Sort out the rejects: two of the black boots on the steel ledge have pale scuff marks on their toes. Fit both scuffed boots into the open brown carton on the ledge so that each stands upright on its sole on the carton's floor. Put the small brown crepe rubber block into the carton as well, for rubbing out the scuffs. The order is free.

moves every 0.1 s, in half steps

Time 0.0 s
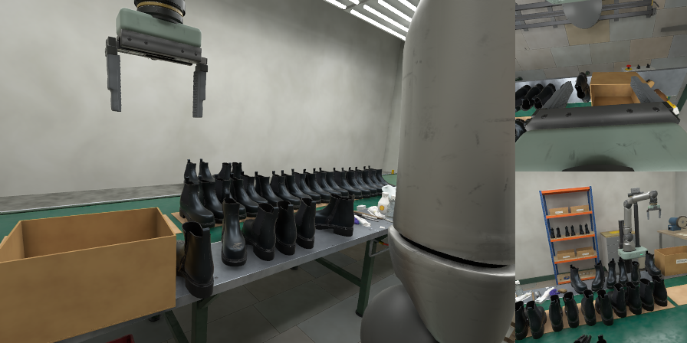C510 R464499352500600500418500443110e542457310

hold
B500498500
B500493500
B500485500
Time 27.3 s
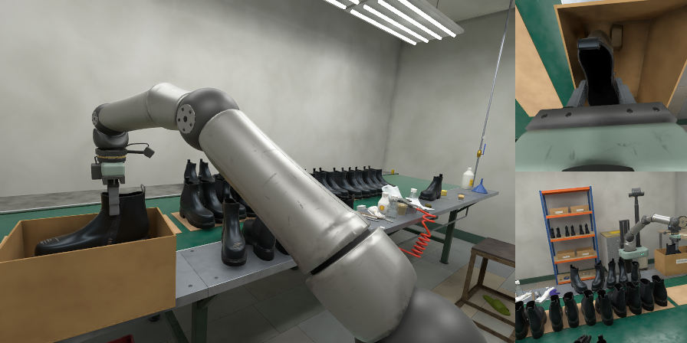C510 R412564414498600503553503415051e483501355

R494580510
R499562504
R500544500
R500528500
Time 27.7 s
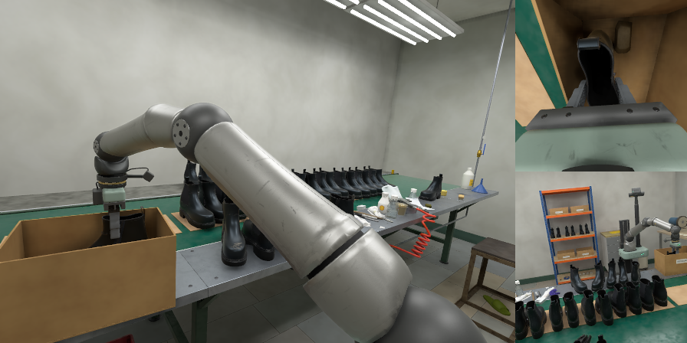C510 R411579415498600503553503415051e481505357

R501520498
R500510500
hold
hold
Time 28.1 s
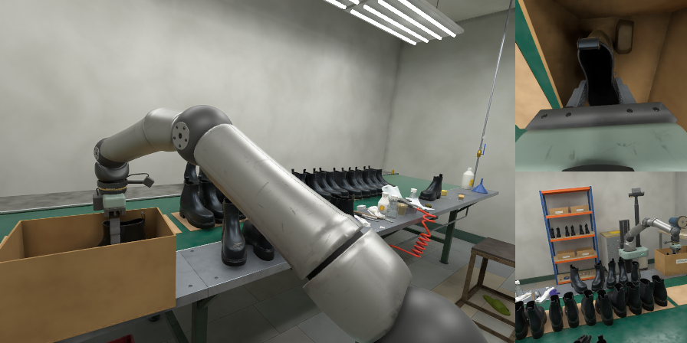C510 R411581415498600503553503415051e481506357

R501502498500500500510
R501502498500500500508
hold
hold
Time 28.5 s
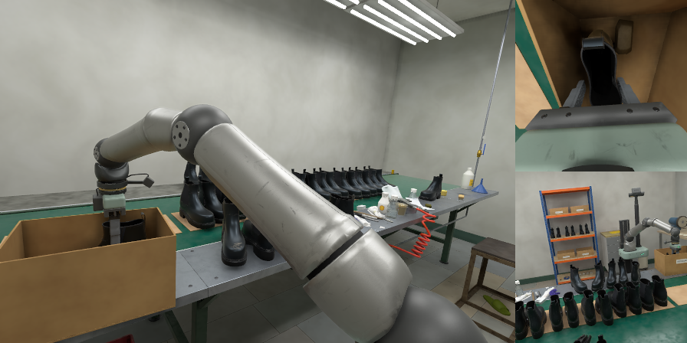C510 R411582415498600503553503416059e481506357

R499488502
R499468502
R500442500
R500418500
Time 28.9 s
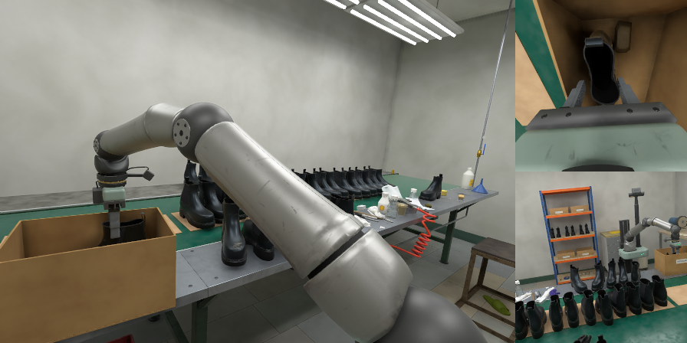C510 R411575415498600503553503415059e481505357

R514416508500510500500
R541436522500528500500
R568462540499546502500
R591484553497562501500e538462502
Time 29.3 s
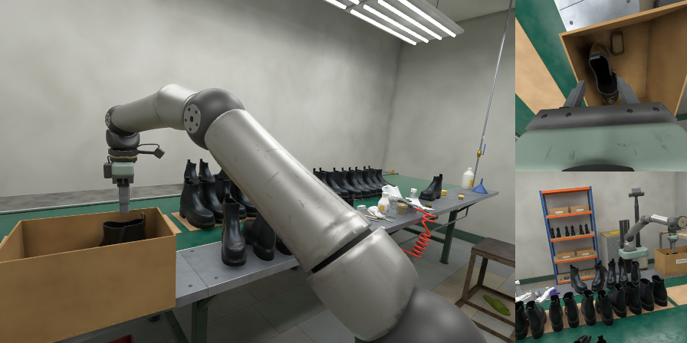C510 R419561420498600503535504407059e487498357

R602496557498570499500e537466504
R606498559498574499500e541472510
R607498561497574501519e540478514
R605500561497572501500
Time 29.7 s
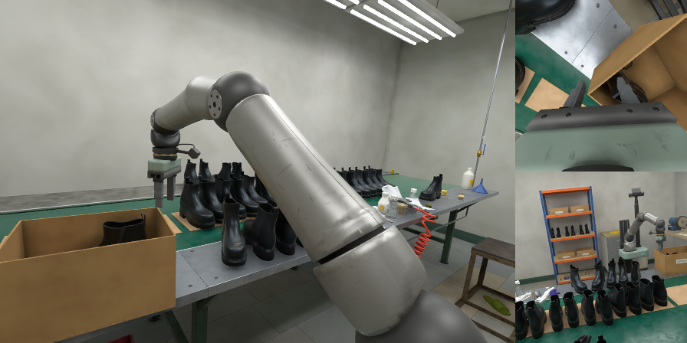C510 R442560433499600502480502402068e495492358

R606498559498572499500
R606498559498574499500
R605500561498574499500
R605500561500572500500
